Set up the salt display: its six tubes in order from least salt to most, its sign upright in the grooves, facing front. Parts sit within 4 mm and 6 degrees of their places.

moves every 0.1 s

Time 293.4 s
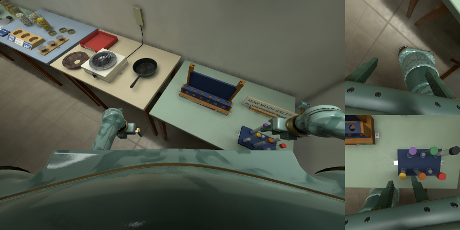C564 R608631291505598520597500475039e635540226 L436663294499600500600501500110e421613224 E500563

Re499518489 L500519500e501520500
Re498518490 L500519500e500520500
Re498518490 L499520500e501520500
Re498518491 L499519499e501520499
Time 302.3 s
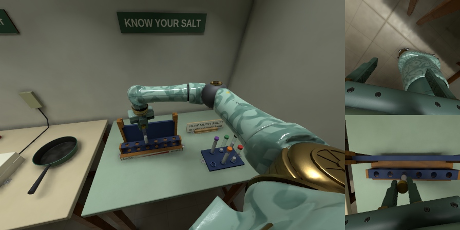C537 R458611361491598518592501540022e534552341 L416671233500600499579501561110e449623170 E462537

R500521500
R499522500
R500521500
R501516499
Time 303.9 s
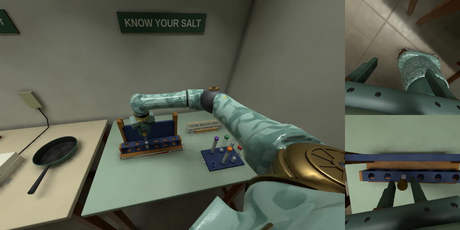C537 R458618362491598518592501540034e534556341 L416671233500600499579501561110e450623170 E462537

R512470499
R525479498
R537489498e537489502
R546496498
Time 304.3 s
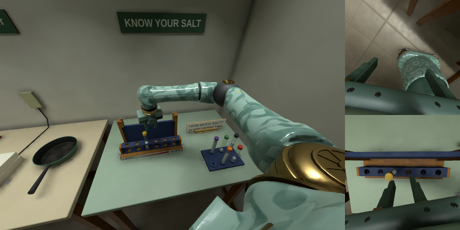C537 R470610361491598518592501540034e544550342 L416671233500600499579501561110e449623170 E462537

R551500497
R552502497
R552502497500500499500
R552502497
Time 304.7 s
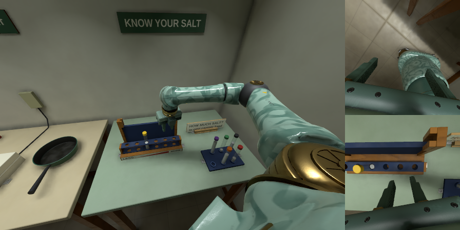C537 R493610360491598519592501540034e566550339 L415671233500600499579501561110e449623170 E462537

R551503496499500499506
R552504496
R551504497
R551504497
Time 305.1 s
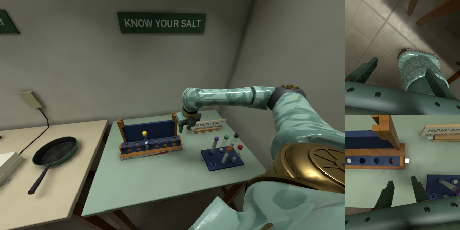C537 R515612359491598518592501540040e586550330 L416671233500600499579501561110e449623170 E462537

R552504497
R551504497
R551505497
R551505497
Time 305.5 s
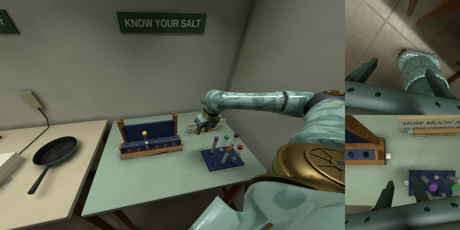C537 R538614357491598518592501540040e603548316 L415671233500600499579501561110e449623170 E462537

R547504497e527497466
R541503497e521498469
R532503498e514499477
R521501499
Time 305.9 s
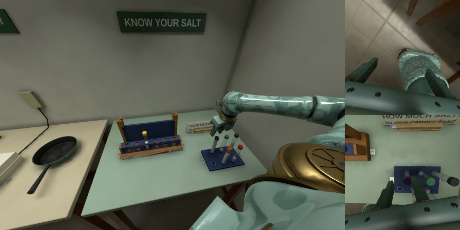C537 R554615356491598518592501540040e613546302 L416671233500600499579501561110e450623170 E462537

R511500499
hold
hold
hold
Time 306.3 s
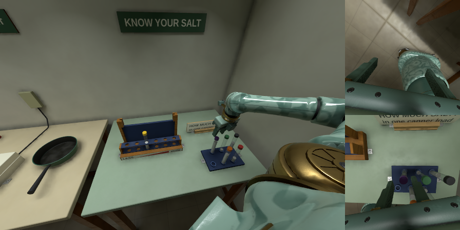C537 R556615356492598518592501540040e614546300 L416671233500600499579501561110e450623170 E462537

R500506500501500500500
R500513500
R500521500
R500526500
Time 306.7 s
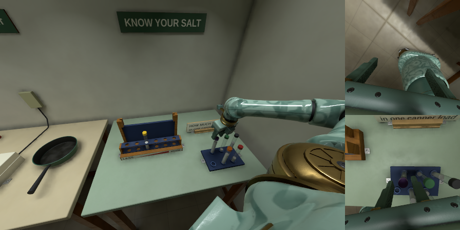C537 R556622356492598519592500540040e613546301 L416671233500600499579501561110e450623170 E462537

R500521500
R500513500
R501506500
hold
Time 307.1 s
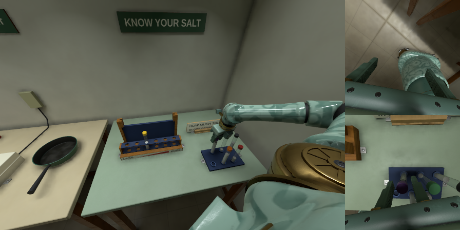C537 R556628357492598519592500540040e612546303 L416671233500600499579501561110e450623170 E462537

hold
R499499499500500500478
hold
R500500500
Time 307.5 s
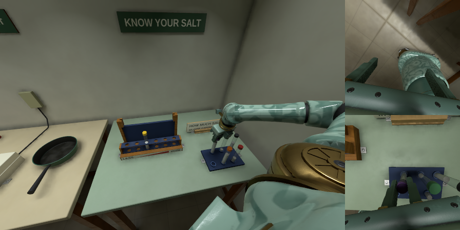C537 R556628356492598519592500540022e612546303 L416671233500600499579501561110e450623170 E462537

hold
hold
hold
R500494500
R500486500
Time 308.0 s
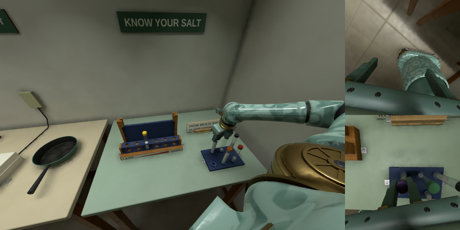C537 R556626356492598519592500540022e612546303 L416671233500600499579501561110e450623170 E462537

R497474500
R491467501
R476468505
R461473509
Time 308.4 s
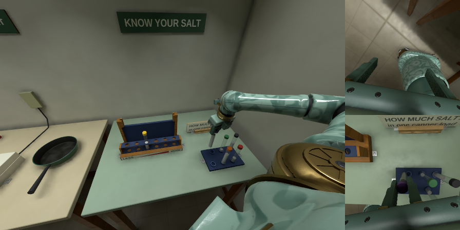C537 R549613358492598519592500540022e612545304 L415671233499600499579501561110e449623170 E462537

R452482512
R449487513
R448489512
R448490512e462502536
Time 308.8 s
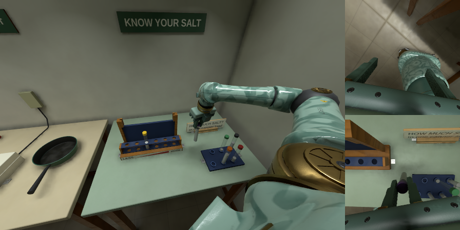C537 R526607363492598518592500540022e598548321 L416671233499600499579501561110e450623170 E462537

R447491512
R448492511
R452497509
R460500508
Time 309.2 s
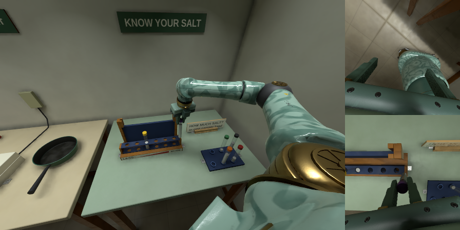C537 R504605368492598518592500540022e579549334 L416671233500600499579501561110e450623170 E462537

R473501505
R486502502
R494501500
hold
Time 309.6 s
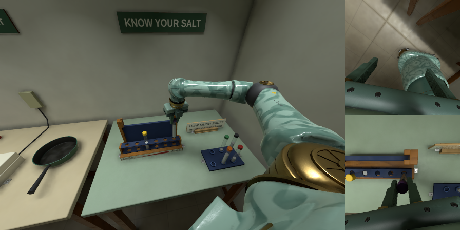C537 R498606369492598519592500540022e572549337 L416671233500600499579501561110e450623170 E462537

hold
hold
R501504500
R501508500
R500510500
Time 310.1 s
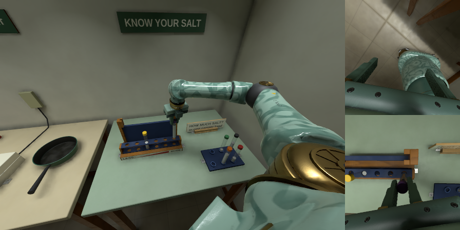C537 R499608369491598518592500540022e572550337 L416671233500600499579501561110e450623170 E462537

R500511500501500500500
R500515499
R501519499
R500523500
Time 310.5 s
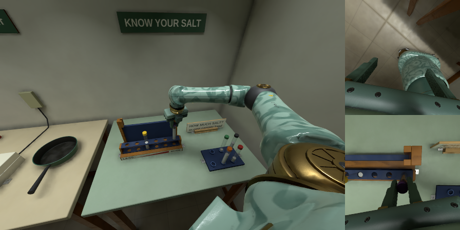C537 R499614369492598519592500540022e572553337 L416671233500600499579501561110e450623170 E462537

R500524500
R500519500
R500511500
R500505499
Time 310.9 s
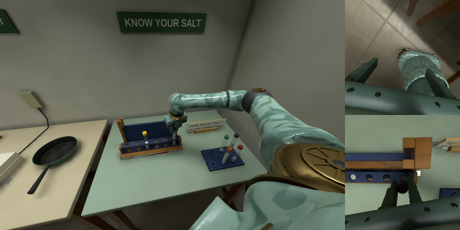C537 R498623369491598519592500540022e571556337 L416671233500600499579501561110e450623170 E462537

R501501499
hold
hold
R500499500500500500512
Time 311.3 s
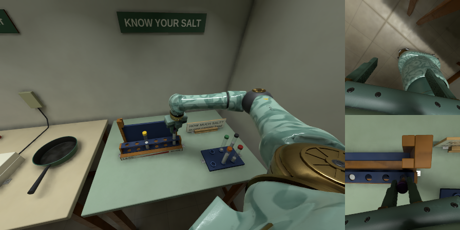C537 R498623369491598519592500540022e571556337 L416671233500600499579501561110e450623170 E462537

hold
hold
hold
R500499500
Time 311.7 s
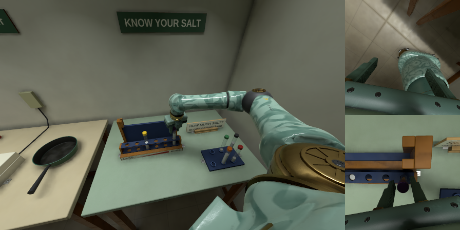C537 R498623369491598519592500540034e571556337 L416671233500600499579501561110e450623170 E462537

R500494500
R500487499
R502477499
R506470497
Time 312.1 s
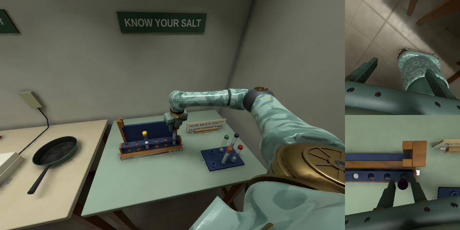C537 R499617369491598519592500540034e572554337 L416671233500600499579501561110e450623170 E462537

R516475493
R527484488
R537493483
R544499481
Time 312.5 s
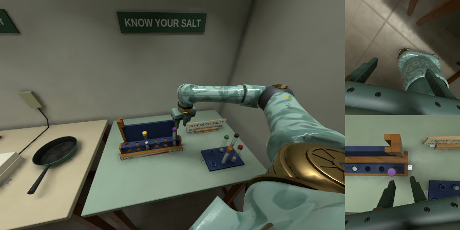C537 R510610364491598520592500540034e583550332 L416671233500600499579501561110e450623170 E462537

R546502480
R546503479499500500506
R547504479
R547505479
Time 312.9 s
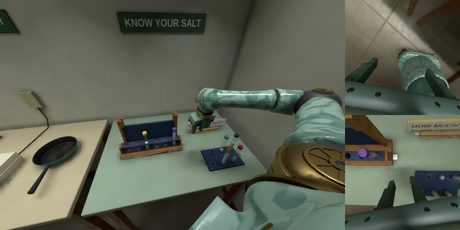C537 R530611355491598519592500540034e601548318 L416671233500600499579501561110e450623170 E462537

R547505479499500499500e533494460
R546505480e529496457
R546506480e527495453
R545506480e523494452
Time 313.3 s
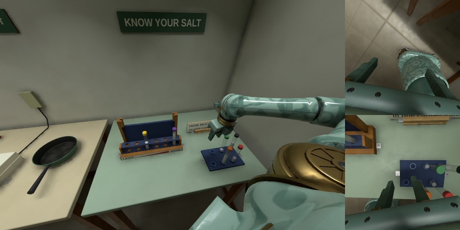C537 R551613346492598519592500540040e615545298 L416671233500600499579501561110e450623170 E462537

R540505482e517496456
R534505485
R524503489
R514501494
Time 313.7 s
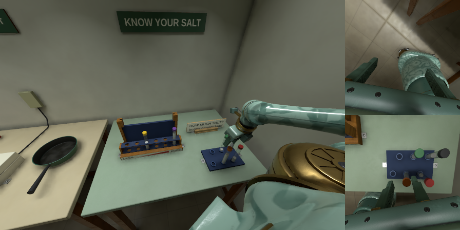C537 R565615340492598519591500540040e621543281 L416671233500600499579501561110e450623170 E462537

R507500498
R502500500
hold
hold
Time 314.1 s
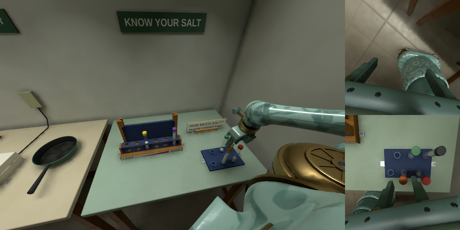C537 R567615339492598519592500540040e621543280 L416671233500600499579501561110e450623170 E462537

R500505499
R500512499
R500521500
R500526500e500507506
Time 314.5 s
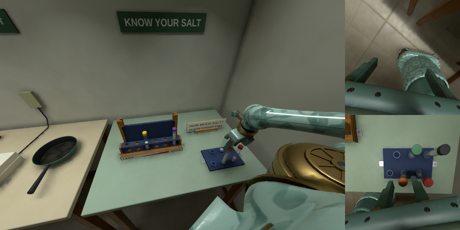C537 R567621339492598519592500540040e621543282 L416671233500600499579501561110e450623170 E462537

R500521500
R500512500
R500506499
hold
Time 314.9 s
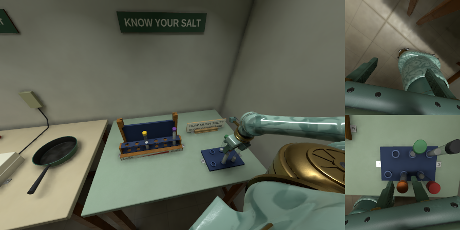C537 R567628339492598519592500540040e620545284 L416671233500600499579501561110e450623170 E462537

hold
R500500500500500500478
hold
hold
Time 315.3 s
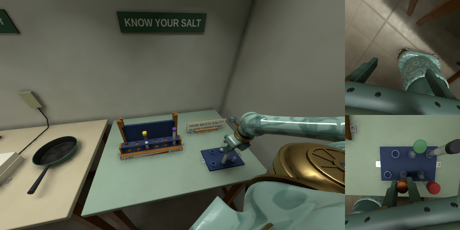C537 R567628339492598519592500540022e620545284 L416671233500600499579501561110e450623170 E462537

hold
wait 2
R500494500
R499486500
R497476501
